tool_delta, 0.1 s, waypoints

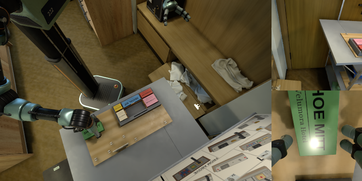R -252 788 117, 0 100 0, -47 0 88, 69, tips 0 -44 146, 12 43 147, -12 42 147. L 225 573 703, 31 20 -93, -94 -6 -33, 126, tips 0 75 145, 12 -74 147, -12 -74 147. Base. Camera 830, -3 91 40, 100 4 0

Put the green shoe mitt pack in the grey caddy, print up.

R500500500499499500501t500500500i500500500m500500500 L500500500500500500500 B499500501
